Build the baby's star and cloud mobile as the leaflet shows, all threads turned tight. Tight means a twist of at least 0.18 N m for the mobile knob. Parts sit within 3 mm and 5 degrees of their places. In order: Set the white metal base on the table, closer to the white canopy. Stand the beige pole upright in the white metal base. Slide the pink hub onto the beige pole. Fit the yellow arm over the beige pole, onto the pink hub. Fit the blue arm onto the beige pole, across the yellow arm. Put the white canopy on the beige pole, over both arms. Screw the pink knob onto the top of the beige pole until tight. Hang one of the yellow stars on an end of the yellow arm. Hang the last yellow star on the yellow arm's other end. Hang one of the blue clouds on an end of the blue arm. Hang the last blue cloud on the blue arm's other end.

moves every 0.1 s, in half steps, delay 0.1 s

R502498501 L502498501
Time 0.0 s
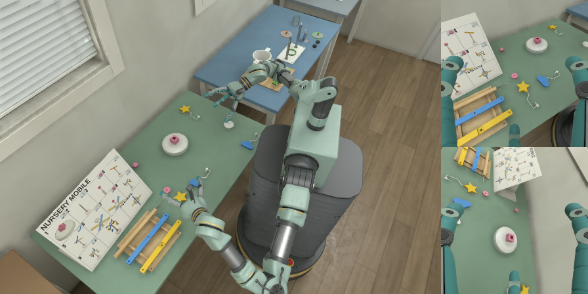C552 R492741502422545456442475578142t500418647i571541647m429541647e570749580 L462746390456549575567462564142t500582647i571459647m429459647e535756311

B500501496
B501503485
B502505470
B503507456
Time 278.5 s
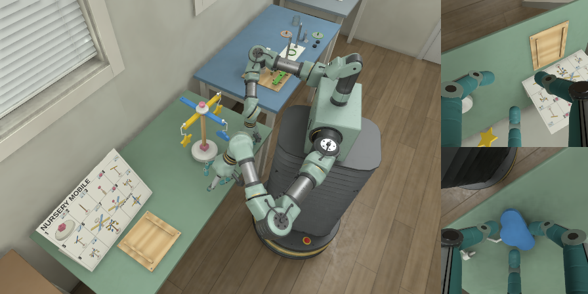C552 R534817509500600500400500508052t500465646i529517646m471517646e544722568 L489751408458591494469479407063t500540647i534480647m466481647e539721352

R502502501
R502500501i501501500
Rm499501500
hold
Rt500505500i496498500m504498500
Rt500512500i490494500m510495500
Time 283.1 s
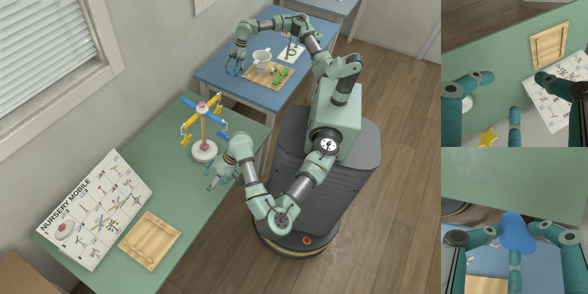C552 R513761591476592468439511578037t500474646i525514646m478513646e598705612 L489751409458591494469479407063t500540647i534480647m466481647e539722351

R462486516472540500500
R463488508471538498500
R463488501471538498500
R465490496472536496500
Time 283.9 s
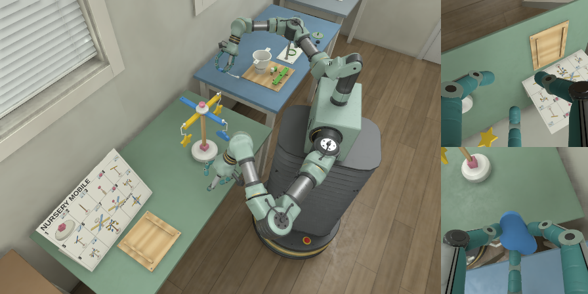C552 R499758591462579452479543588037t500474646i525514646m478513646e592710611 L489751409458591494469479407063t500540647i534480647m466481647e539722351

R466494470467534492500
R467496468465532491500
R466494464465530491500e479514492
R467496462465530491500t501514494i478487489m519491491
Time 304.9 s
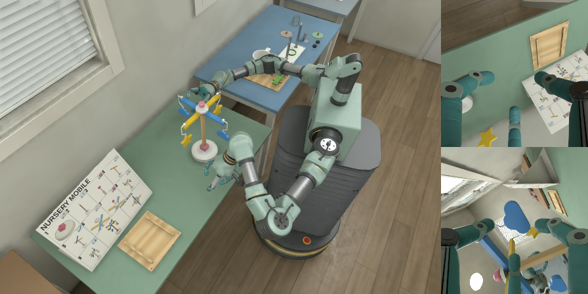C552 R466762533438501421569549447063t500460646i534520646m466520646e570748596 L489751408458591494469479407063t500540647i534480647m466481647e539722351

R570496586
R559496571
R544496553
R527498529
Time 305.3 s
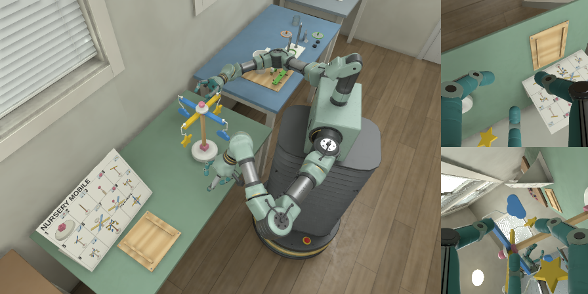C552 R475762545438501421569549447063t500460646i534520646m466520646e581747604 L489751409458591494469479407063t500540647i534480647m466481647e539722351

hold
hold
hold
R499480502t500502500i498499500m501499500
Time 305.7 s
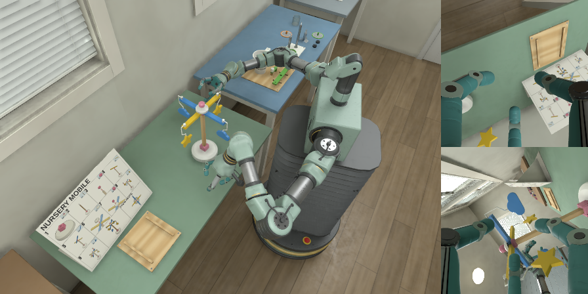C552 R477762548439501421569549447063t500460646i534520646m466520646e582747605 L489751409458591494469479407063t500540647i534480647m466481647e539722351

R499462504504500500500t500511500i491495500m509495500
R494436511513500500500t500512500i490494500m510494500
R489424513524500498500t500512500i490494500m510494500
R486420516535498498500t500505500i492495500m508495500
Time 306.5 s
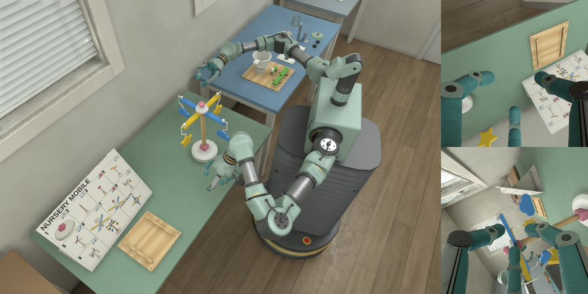C552 R473744552441527424571562467030t500477646i520512646m480512646e578722605 L489751409458591494469479407063t500540647i534480647m466481647e539722351

R486450514544492495500t500505498i495497498m505497498e466408466
R487452512544490495500t500499501i501501501m499500501e464412459
R488454510544488495500t500498501e461416451
R488456508544488495500
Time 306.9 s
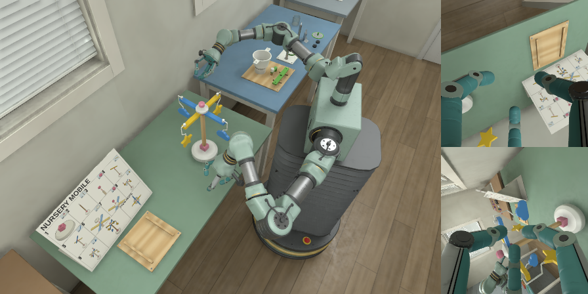C552 R470736554446548430574566488027t500478646i519511646m481511646e573706599 L489751409458591494469479407063t500540647i534480647m466481647e539722351

R490456505543486495500m499501501
R492456504543484495500
R493458502541484492500
R496458499541482492500
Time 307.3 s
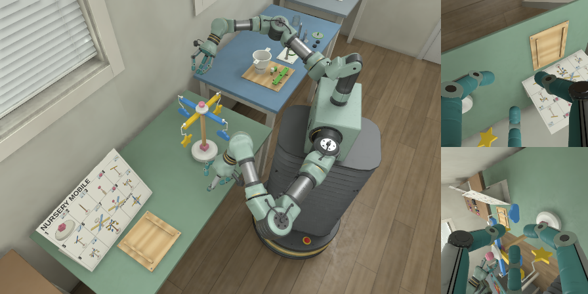C552 R468729556455568442577562514030t500477647i519512646m480512647e566695589 L489751409458591494469479407063t500540647i534480647m466481647e539722351

R498460495541482492500
R502460490540480491500
R505462487540480489500
R509462482538478489500
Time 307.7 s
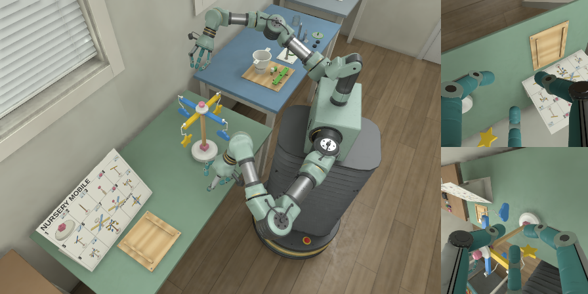C552 R468723554466583456577552538030t500477647i519512646m480512647e559687576 L489751408458591494469479407063t500540647i534480647m466481647e539722351

R513464477538478489500
R518464470536478488500
R525466462535478485500
R533470452533476485500e465496412
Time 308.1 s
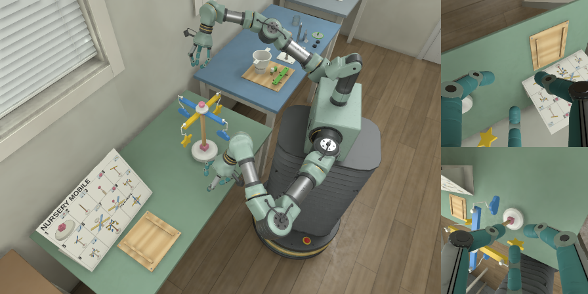C552 R470718550476592469574538556030t500477647i519512646m480512647e552683559 L489751408458591494469479407063t500540647i534480647m466481647e539722351

R543474441534476483500e482488429
R554480429532476482500e503468456
R565490418532476482500e520452469
R575504408528478483500
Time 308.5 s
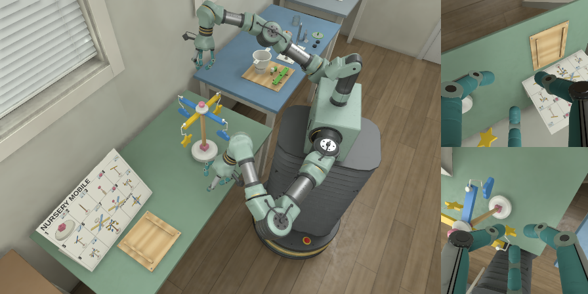C552 R478715539489598486568518572030t500477647i519512646m480512647e552677551 L488751408458591494469479407063t500540647i534480647m466481647e539721351

R577524407523480485500
R570548415518484487500
R559566428512488490500
R542568451508492495500
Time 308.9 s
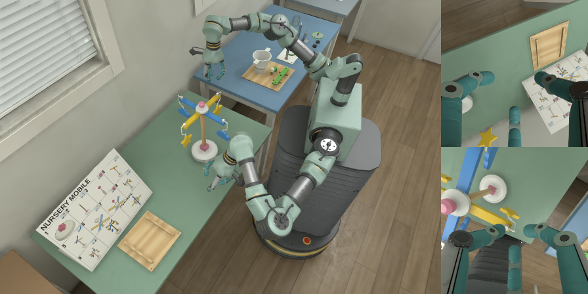C552 R490721524498600498560503580030t500477647i519512646m480512647e557671551 L489751408458591494469480407063t500540647i534480647m466481647e539721352

R526556471503496497500
R515532489
R508514496
hold
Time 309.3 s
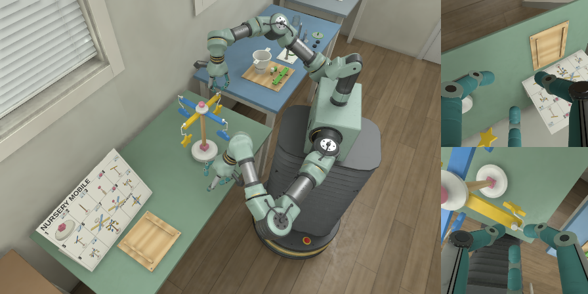C552 R493729520500600500559500581030t500477647i519512646m480512647e557672553 L488751409458591494469479407063t500540647i534480647m466481647e539721352

hold
hold
R503502503t500503500i498498500m503498500
R505508504t500505498i495497498m506496497
R507516505501500498500t500503500i498498500m502499500
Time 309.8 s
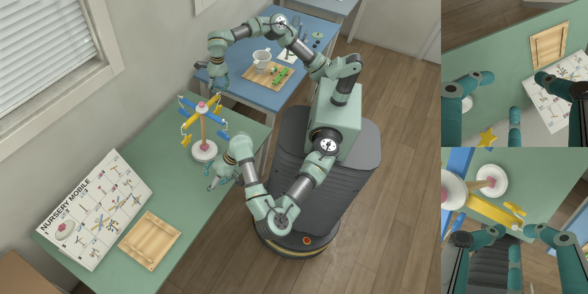C552 R493730520500600500559501581025t500479646i518510646m482510646e556672553 L489751408458591494469480407063t500540647i534480647m466481647e539721351

R509524505t500505498i494496497m507496497
R507528505t500498501i502501501m498501501
R505528504t500499501i501501501m498501501
R506522502
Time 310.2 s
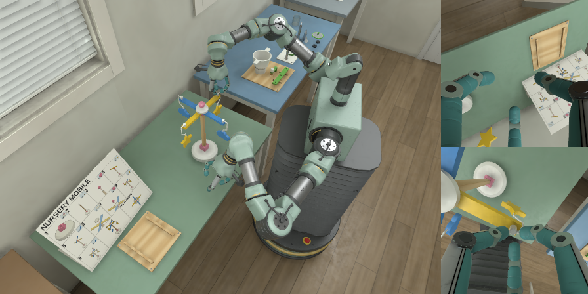C552 R493735521501600500559500581022t500480646i516509646m484509646e556674555 L489751408458591494469479407063t500540647i534480647m466481647e539721352

R504516501
hold
hold
R504498501
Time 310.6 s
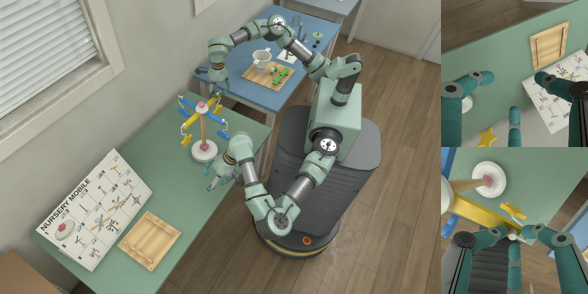C552 R494737521501600500559500581024t500480647i517510646m483510646e555675556 L489751408458591494469479407063t500540647i534480647m466481647e539721351

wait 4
Rt500505500i497498500m503498500
Ri496498500m504498500
Rt500505500i496498500m504498500
Rt500505500i496498500m504498500
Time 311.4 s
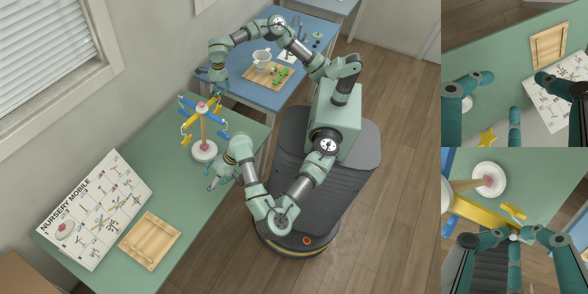C552 R494737521501600500559500581016t500485647i514508646m486508647e555675556 L489751408458591494469479407063t500540647i534480647m466481647e539721351

Rt500505500i496497500m504498500
Ri496497500m504497500
Rt500502499i498499499m502499499
Rt500504497i495497496m505497497
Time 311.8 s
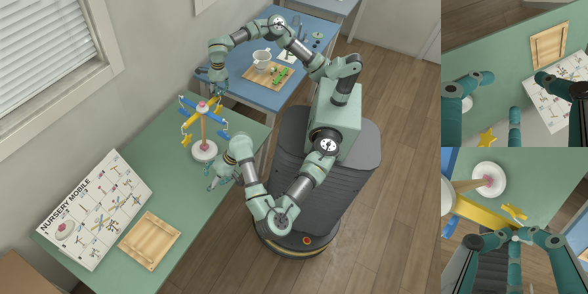C552 R494737521501600500559500581009t500488647i511507647m489506647e555675556 L489751408458591494469479407063t500540647i534480647m466481647e539721351

hold
Rt500506498i494496497m506497497
hold
hold
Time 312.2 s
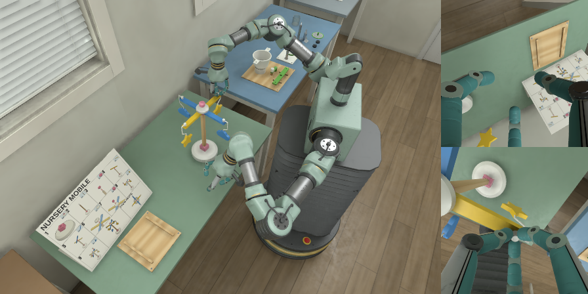C552 R494737521501600500559500581008t500489647i511507646m489506646e555675556 L489751408458591494469479407063t500540647i534480647m466481647e539721351

hold
hold
R503496499500502500500
R503496499500504500500
R503496497500506500500
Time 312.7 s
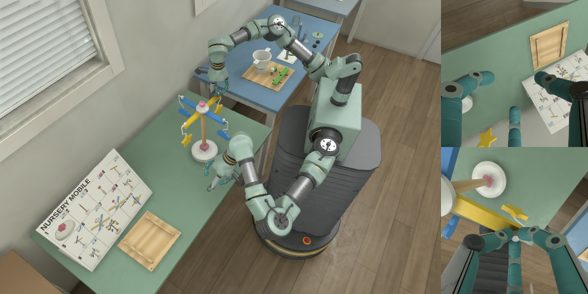C552 R493737521501600500559500580008t500490647i511507646m490507646e555675555 L489751408458591494469479407063t500540647i534480647m466481647e539721351

R503496499500508500500
R503496499
hold
hold
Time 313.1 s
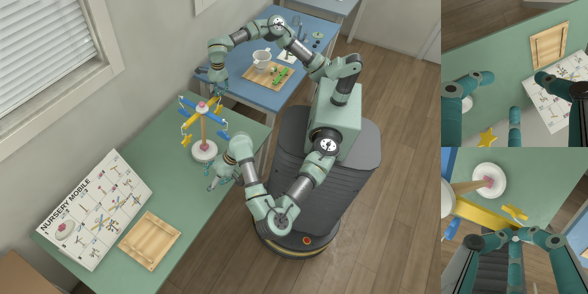C552 R493737520501600500562500578008t500490647i511507646m490507646e555675555 L489751408458591494469479407063t500540647i534480647m466481647e539721351

hold
Rt500503499i497498499m502498499
Rt500501500i499500500m501500500
Rt500498500i501501500m499501500
Rt500497500i502501500m498501500
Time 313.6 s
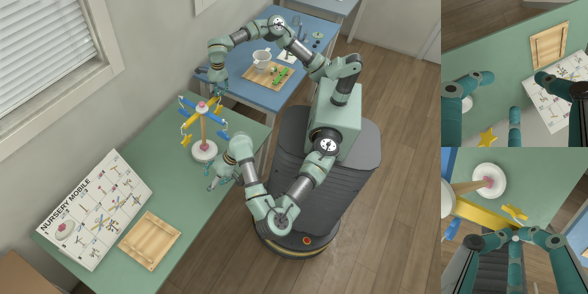C552 R493737520501600500563500578011t500488647i512508647m488507647e555675555 L489751408458591494469479407063t500540647i534480647m466481647e539721351

Rt500496499i504502499m496502499
Rt500491500i507504500m493504500
Rt500491500i506503500m494503500
Rt500494500
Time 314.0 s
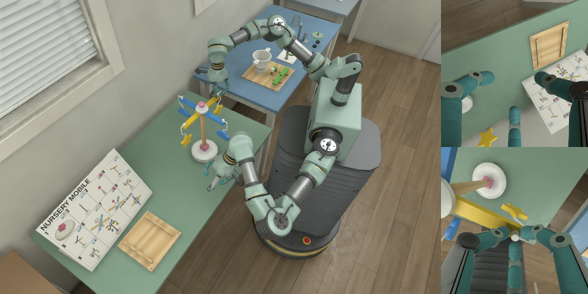C552 R493737520501600500563499578024t500480647i518511647m483510646e555675555 L489751408458591494469479407063t500540647i534480647m466481647e539721351

hold
hold
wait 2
R504490501 L496488511503496499500t500491500i492504500m508504500
R504480501 L487480523507492498500t500488500i489506500m511506500
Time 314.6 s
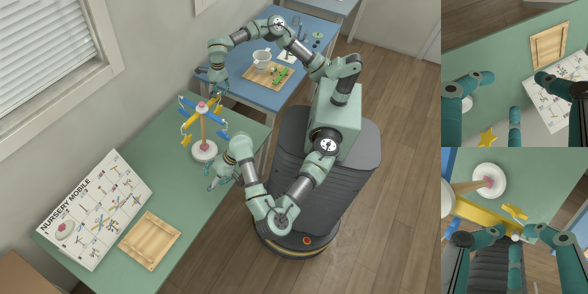C552 R493736520501600500563499578028t500478647i519511647m482511646e555675555 L488751409459591494470480407060t500538647i533481647m467481647e539721352

R505460504 L469470548513486500500t500488500i489506500m511506500
R507446509499500502500 L454466572518480503500t500498499i498502499m502501499
R519440524501500509500 L444464592523476502500t500494498i492505497m508504497e431482570
R533446542501500515500 L443464602525474503500t500496500i496502500m503502500
